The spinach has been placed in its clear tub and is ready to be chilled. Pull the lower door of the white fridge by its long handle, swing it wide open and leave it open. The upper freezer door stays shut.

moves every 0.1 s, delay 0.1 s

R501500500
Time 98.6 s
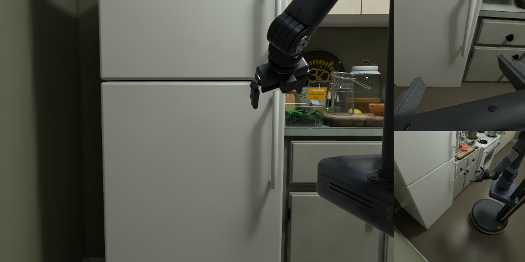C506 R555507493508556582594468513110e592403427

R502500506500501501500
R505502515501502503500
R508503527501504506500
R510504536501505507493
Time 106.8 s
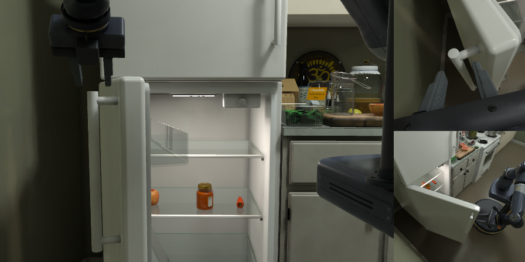C506 R458496424484565575598500520039e545431402

R540481530498488499500
R541490533498488499500
R541499535498488499500
R539507536498487499500
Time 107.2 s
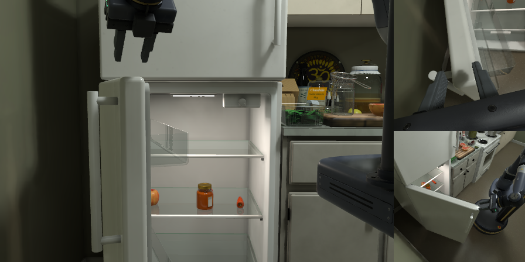C506 R475487435471567569592500539039e567412410

R533516535498485499500
R525524530498483498500
R513530522498483498500
R502532514497484498500
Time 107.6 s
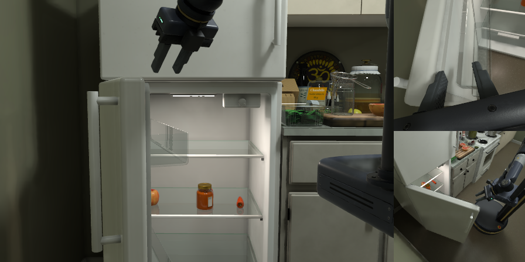C506 R489493450458570558581500559039e583405418

R492528506498486498500
R485521501498489499500
R481513496499492499500
R478506494499495500500
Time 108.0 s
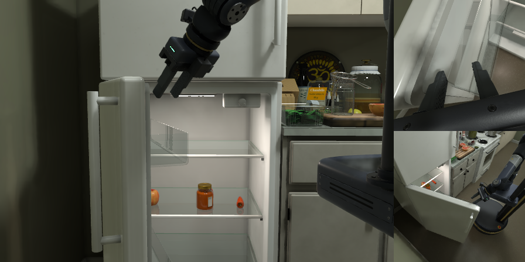C506 R486506453449573546567500575039e579407422

R474501492500496500500
R470500491500497500500
R464499491
R459499491500501500500
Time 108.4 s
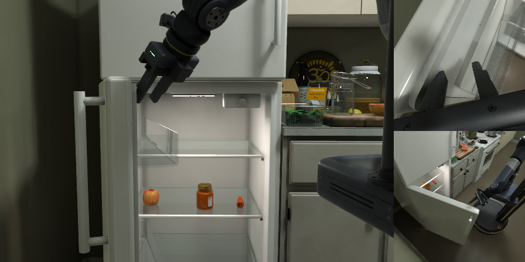C506 R475507450446573542562500579039e570410422

R455499493500503501500
R455500494500505502500
R454500495501506502500
R454500496502506502500
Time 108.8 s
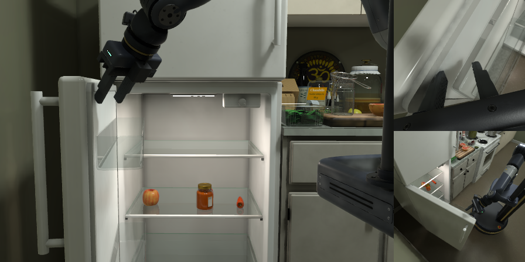C506 R455507447448573544565500576039e556418420

R455500498502506502500
R456500499501506502500
R457501501501505502500
R461501501502503502500
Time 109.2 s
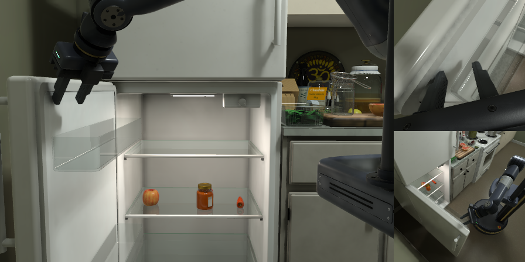C506 R435508446451571551572500570039e541432418

R466500502502502502500
R469499502501502502500
R473500502501501502500
R476500503
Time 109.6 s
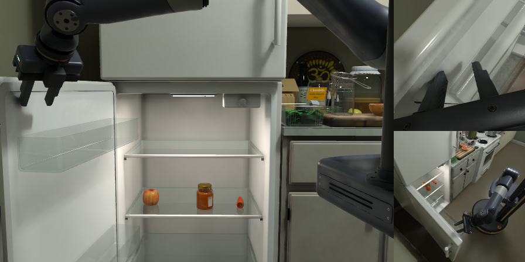C506 R419508447452569554575500566039e530448417

R482500502501500501500
R486499502
R492499501501500501500
hold
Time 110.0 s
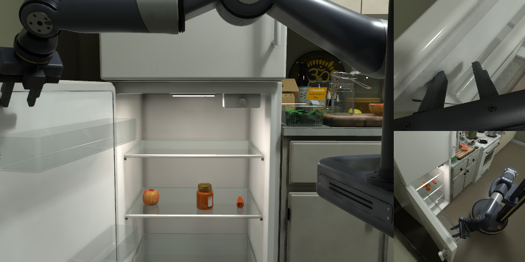C506 R410509448452568556575500566039e523462417

hold
hold
hold
hold
R503499500
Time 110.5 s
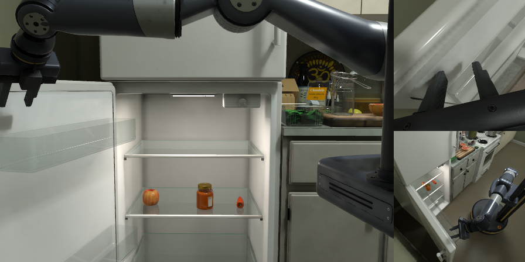C506 R409509448451567556575500566039e523464417

hold
hold
hold
R509496501
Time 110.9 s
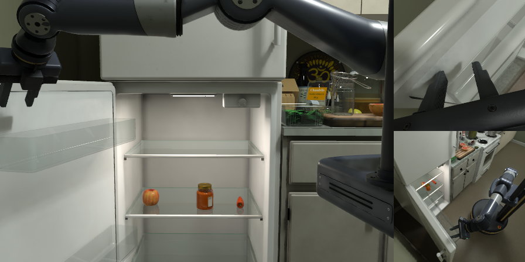C506 R410509448451567556575500566039e523463417

R519493501500500501505
R529489502
R535489501500500500538
R537489501
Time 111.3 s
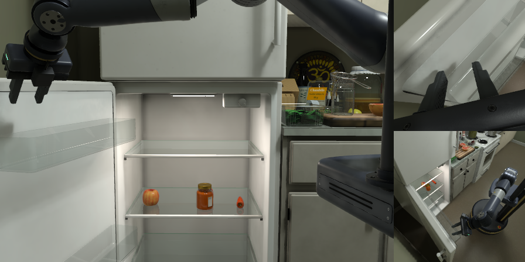C506 R417506448450566556575500566039e529450417

R535490501500501499540
R529491502500501499540
R521493501499500500540
R512496501500500500540
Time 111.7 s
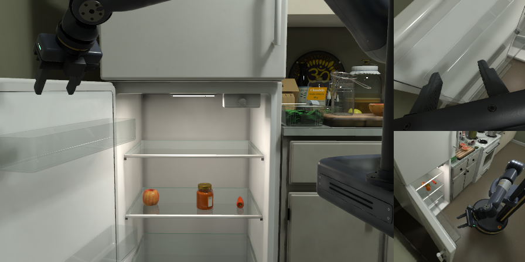C506 R431502448451566556575500566060e539434417

R504499501500500499540
R501500500500500499532
hold
hold
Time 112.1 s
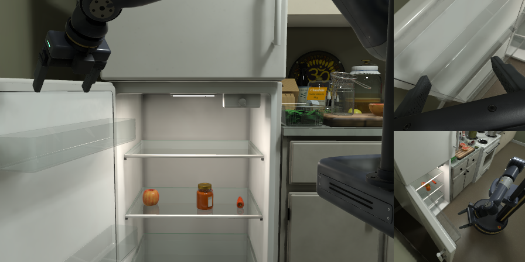C506 R434501448451567556575500566096e541431418

hold
hold
hold
hold
